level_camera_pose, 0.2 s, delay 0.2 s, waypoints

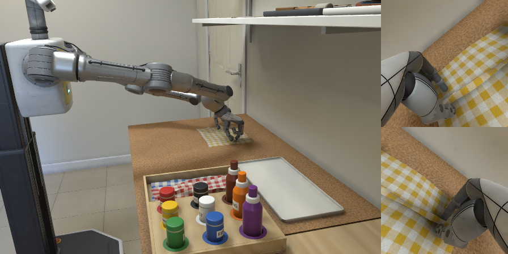R 182 553 1459, 0 100 0, 98 0 18, 0, tips 17 40 131, 18 61 132, 7 47 77, -11 43 69. L 149 552 1644, -1 100 0, -99 -1 -16, 15, tips 15 -28 134, 17 -72 135, 7 -47 79, -11 -43 71. Base. Camera 568, -1 32 95, 100 4 0
R546638615500600500598500518000t500500500i500500500m500500500r500500500 L537638661499600500401499484015t500500500i500500500m500500500r500500500 B500500500

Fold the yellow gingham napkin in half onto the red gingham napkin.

R546638615499600499598501518016t498489503i498514503m500500504r500500503 L537639661498600500401498484018t500499500i499497500m500500501 B500500501
